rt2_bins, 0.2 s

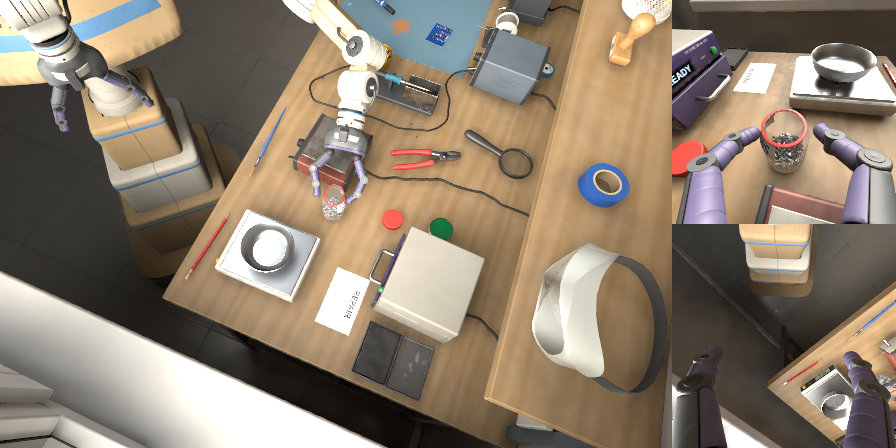R 283 34 256, 0 0 -100, 0 100 0, 126, tips 0 -74 146, 0 74 147. L 499 397 66, 71 -50 -50, -57 -82 0, 56, tips 0 40 146, 0 -33 145. Camera 875 208 890, -35 18 -92, 38 92 4

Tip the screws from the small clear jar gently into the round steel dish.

0 128 128 128 128 128 128 0 128 128 128 128 128 128 130 127 123 128 128 128 117 128 131 128 128 118 130
